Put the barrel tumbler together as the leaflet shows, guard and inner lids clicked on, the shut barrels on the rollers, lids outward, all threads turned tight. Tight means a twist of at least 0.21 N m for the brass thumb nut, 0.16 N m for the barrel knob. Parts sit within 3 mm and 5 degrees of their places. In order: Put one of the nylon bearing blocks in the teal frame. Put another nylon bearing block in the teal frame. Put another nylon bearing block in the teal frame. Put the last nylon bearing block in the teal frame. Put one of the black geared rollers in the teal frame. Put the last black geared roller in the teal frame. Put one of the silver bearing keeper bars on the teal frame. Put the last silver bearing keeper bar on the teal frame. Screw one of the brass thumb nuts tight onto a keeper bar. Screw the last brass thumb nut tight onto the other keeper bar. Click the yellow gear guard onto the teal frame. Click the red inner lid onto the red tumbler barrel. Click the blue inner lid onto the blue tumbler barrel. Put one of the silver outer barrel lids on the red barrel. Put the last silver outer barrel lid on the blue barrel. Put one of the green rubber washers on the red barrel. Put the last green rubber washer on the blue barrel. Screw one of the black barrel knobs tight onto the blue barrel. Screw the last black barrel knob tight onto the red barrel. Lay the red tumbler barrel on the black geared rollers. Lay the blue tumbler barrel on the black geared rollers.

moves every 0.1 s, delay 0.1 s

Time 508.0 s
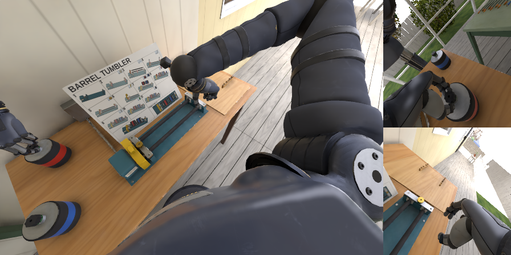C559 R513599344500600500567500574042t515518624i523575625m506575625r490540566l478539560e570527340 L353612299500600500448500585023t513476624i523436626m506440624r490457556l478458551e376550255

L498501500500454500500t501504500i500496500m500497500
L498501500500444501500t501508500i500490500m500488500r500502502l500501501
L498500499501442501500t501504500m501487499r500501504l501502505
L500499500501442500500t501501500i500495499m501488499l500501504
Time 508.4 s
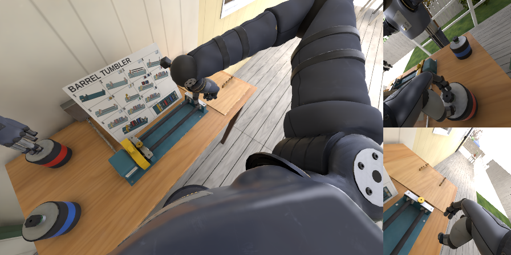C559 R513599344500600500567500574042t515518624i523575625m506575625r490540566l478539560e570527340 L352613299499600499406499535038t514482624i523428626m506430625r490458557l478459552e374553251

L501498501501441500500m500496500r500501506l501501505
R501500500 L501498502501441500500m500501501l501501504
L501497501501442499500m500503501r500501505
L501498501502444499500r500500502l500500502
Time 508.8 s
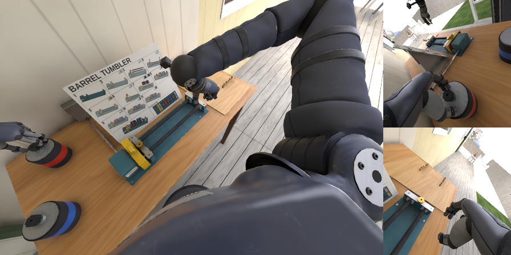C559 R513599344500600500567500574042t515518624i523575625m506575625r490540566l478539560e570527340 L352613300499600499413498451042t515482624i523426625m506424625r490460564l479461558e367554227

L500498501502446500500r500500502
R500500500 L500498500502452500500l500500501
L501498500502458499500
L501498501501462499500
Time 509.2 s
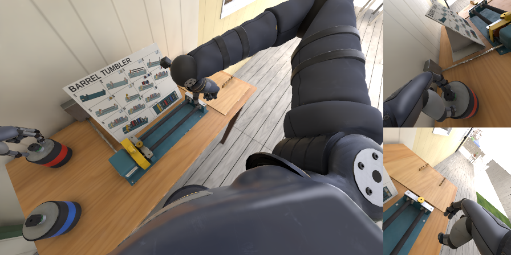C559 R513599344500600500567500574042t515518624i523575625m506575625r490540566l478539560e570527340 L352613299499600499470499405041t515481624i523426625m506425625r490460566l479461559e367553206

L501498501501465500500
L501499501501466500500
L501500500500466500500
L500500500500466500500
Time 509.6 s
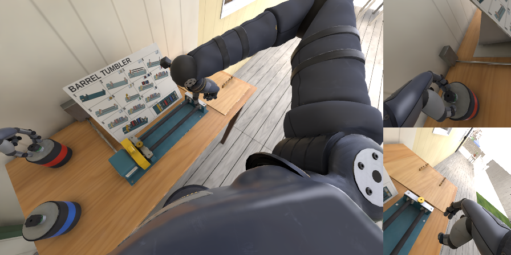C559 R513599344500600500567500574042t515518624i523575625m506575625r490540566l478539560e570527340 L352613300500600499522499403041t515481624i523426625m506425625r490460566l479461560e368552198

L499499500501463501500
L500499500501461501500
L500500501500458500500
L500500501499451500500
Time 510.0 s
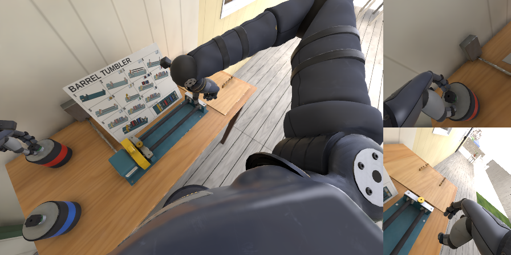C559 R513599344500600500567500574042t515518624i523575625m506575625r490540566l478539560e570527340 L352613299500600500571500430041t515481624i523426625m506425625r490460566l479461560e368552200

L500500501499445500500
L499500500500442500500
L500500499499451500500e500486547
L501500499499474500500
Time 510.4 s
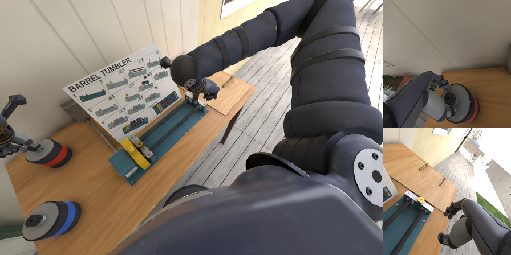C559 R513599344500600500567500574042t515518624i523575625m506575625r490540566l478539560e570527340 L352613299501600501600499503041t515481624i523426625m506425625r490460566l479461560e366555217

L500498499499492501500
hold
hold
hold
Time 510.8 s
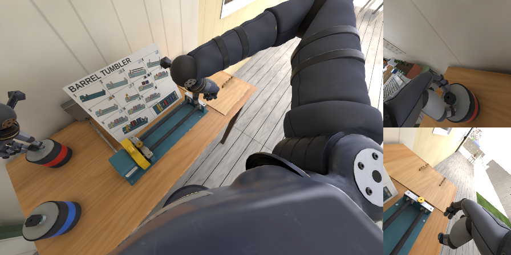C559 R513599344500600500567500574042t515518624i523575625m506575625r490540566l478539560e570527340 L352613299499600500599500517041t515481624i523426625m506425625r490460566l479461560e367551224

L500498501t500498501i500501501m500503500
L500497501t500496501i500504501m500505500
L500497500t500496500m500505500
L500497499t500495500i500506500m500505500
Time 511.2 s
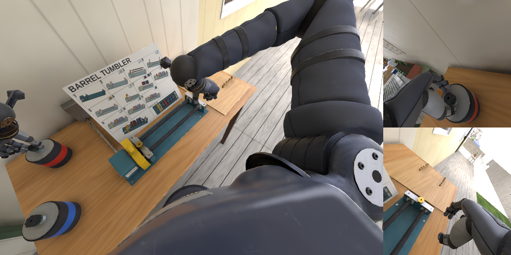C559 R513599344500600500567500574042t515518624i523575625m506575625r490540566l478539560e570527340 L352612299500600500599500517036t515479625i523428626m506429625r490460566l479461560e367551224

Lt500499500i500507500m500505500
L500500500500501500500i500507500m500505500
L500501500i500507500m500505500
Li500507500m500505500
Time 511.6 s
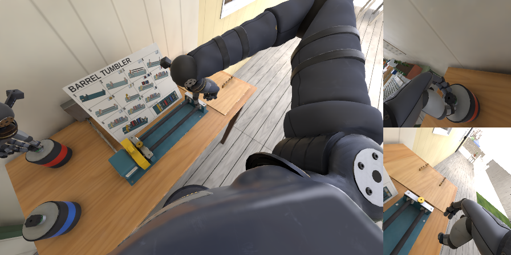C559 R513599344500600500567500574042t515518624i523575625m506575625r490540566l478539560e570527340 L352612299500600500599500516028t515479625i523436626m506435625r490460566l479461560e367550224

L500503500i500507500m500505500
L500505500500504500500i500502499m500505500
L501505500500522500500t500492499i500506498m500502499
L501503500500542499500t501480495i499510496m500506496r500500498l500500498
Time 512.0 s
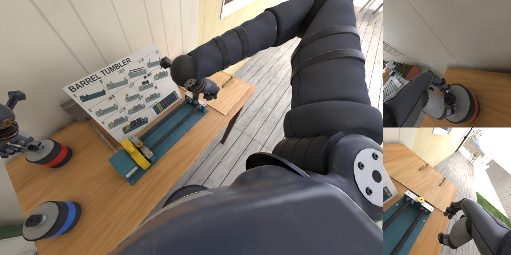C559 R513599344500600500567500574042t515518624i523575625m506575625r490540566l478539560e570527340 L352613299500600500600500509025t515479625i524439626m506439626r490460566l479461560e367551223

L501501500500552499500t502470490i497516494m499511494r500500497
L501501500500553500500t502468489i496518493m499513494l501500497
L501501499500549500500r500500497
L500501498500545500500r500500497l501499498
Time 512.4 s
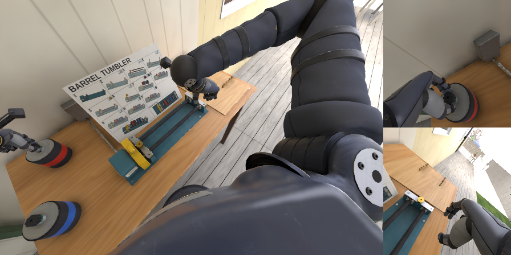C559 R513599344500600500567500574042t515518624i523575625m506575625r490540566l478539560e570527340 L352613300500600499579500439021t516476624i524439626m506440625r490460563l479461557e367551207

L500501498500542500500l500500498
L500501498501539500500r500500497l500500498
L500501498501536500500
L499501498500535500500t500471490i497519492r500500497l500499498
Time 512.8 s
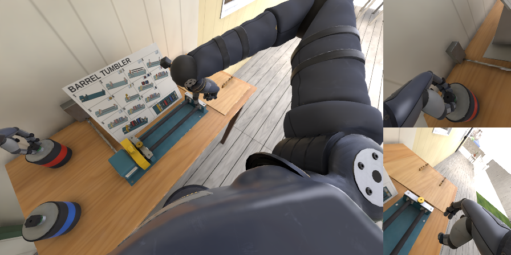C559 R513599344500600500567500574042t515518624i523575625m506575625r490540566l478539560e570527340 L352613300500600500530500405021t517475624i524439626m506439625r491460560l479460554e368551198

L499501498499536500500
L499501498500536500500
L498501498500536500500i495519493r499499499l500499498e496498518
L498501498500537500500
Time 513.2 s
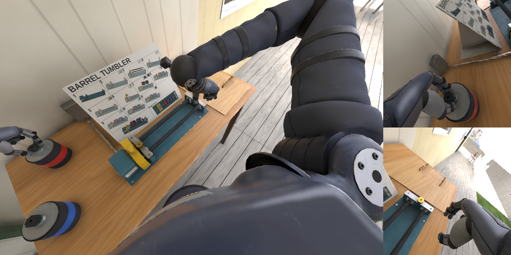C559 R513599344500600500567500574042t515518624i523575625m506575625r490540566l478539560e570527340 L353613300499600500478500402021t517475624i526440626m506439625r491460558l479459553e367552201

L498501498500537500500
L498501500500537499500r500499499l500499499
L498501500500538500500e499502537
L499501501500538500500
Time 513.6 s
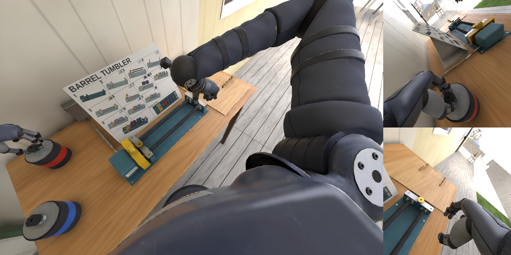C559 R513599344500600500567500574042t515518624i523575625m506575625r490540566l478539560e570527340 L353613300500600500430500429021t517476624i524439626m506440625r490459557l478458551e366553213

L499500502500537500500r500498499
L499501502500537500500
L500501502500529500500
L500500502499515500500
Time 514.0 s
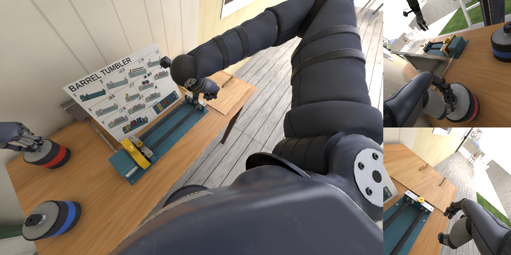C559 R513598344500600500567500574042t515518624i523575625m506575625r490540566l478539560e570527340 L353613299500600501403501475021t517476624i524439626m506440625r490457556l478458551e368554230

hold
R501500500
hold
Lt498470490i496519492m500511495
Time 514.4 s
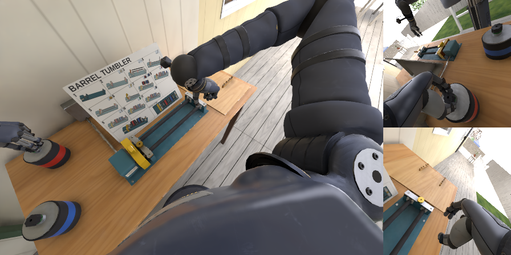C559 R513598344500600500567500574042t515518624i523575625m506575625r490540566l478539560e570527340 L353613299500600500402500482021t517476624i524440626m506440625r490457556l478458550e369554235

L501500503501504501500
L501501503501509501500
R499500501 L500501502500511500500
L500501502500511500500
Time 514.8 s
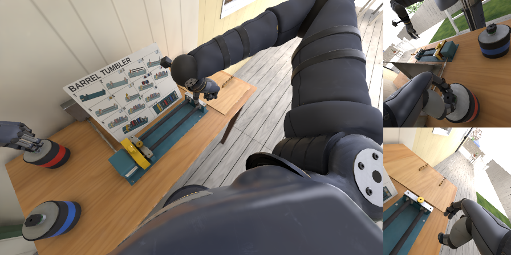C559 R513598344500600500567500574042t515518624i523575625m506575625r490540566l478539560e570527340 L352613299500600500400500490021t516476625i524440626m507440625r490457556l478458550e369554236

R499501501 L501500502500508500500
L501500502500504500500
hold
hold
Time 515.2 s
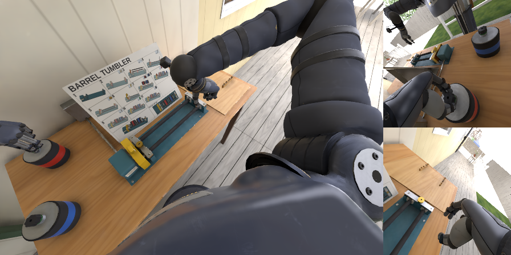C559 R513598344500600500567500574042t515518624i523575625m506575625r490540566l478539560e570527340 L352613299500600500400500499021t516476624i524440626m507440625r490457556l478458550e370555239

L501500502500506500500e502495509
L501500502500511500500
L501500503500508500500
hold
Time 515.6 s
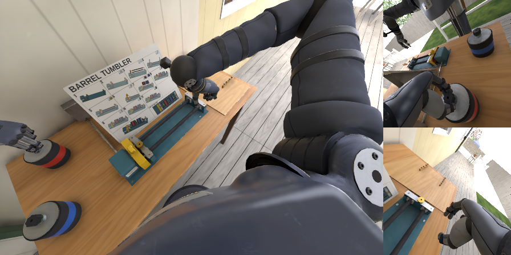C559 R513599344500600500567500574042t515518624i523575625m506575625r490540566l478539560e570527340 L352613299500600500400500509021t515476624i524440626m507440625r490457556l478458550e371554242

hold
L501501502501509500500
L501501502501515500500
L501500503500511500500
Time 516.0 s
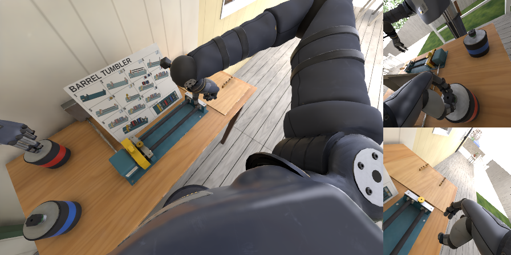C559 R513599344500600500567500574042t515518624i523575625m506575625r490540566l478539560e570527341 L352613299500600500402500517021t515476624i524440626m507440625r490457556l478458550e371554244

hold
hold
hold
L501502502
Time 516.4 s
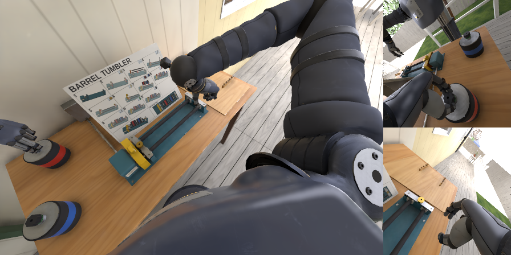C559 R513599344500600500567500574042t515518624i523575625m506575625r490540566l478539560e570527340 L352613299500600500403500523021t515476624i524440626m507440625r490457556l478458550e372554246

L501503503500502500500
L501503503501507500500
L501502503501511500500
R500501501 L502502504500514500500
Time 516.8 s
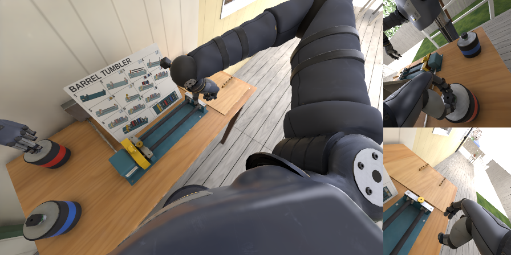C559 R513599344500600500567500574042t515518624i523575625m506575625r490540566l478539560e570527341 L352613299500600500404500529021t515476624i524440626m507440625r490457556l478458550e373554247

L502503504500514500500
L502503503500509500500
R500500501
R500500501
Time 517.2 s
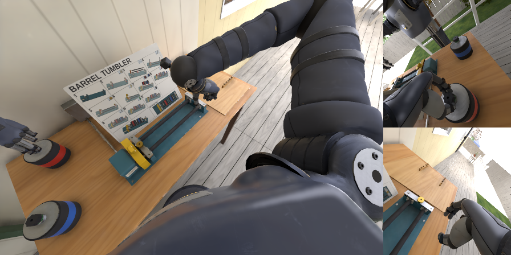C559 R513599344500600500567500574042t515518624i523575625m506575625r490540566l478539560e570527340 L352613299500600500410500543021t516476624i524440626m507440625r490457556l478458550e374554250

hold
L502502504500502500500
L502502504500506500500
L502503504500511500500
L501503503501514500500
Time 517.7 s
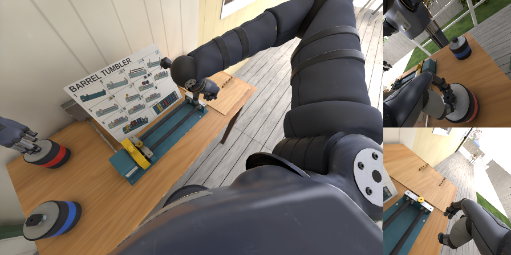C559 R513599344500600500567500574042t515518624i523575625m506575625r490540566l478539560e570527341 L352613299499600499411500546021t516476624i524440626m507440625r490457556l478458550e374554251

L501503503501514500500
L502502503500509499500
L502502503
L502503503500501500500
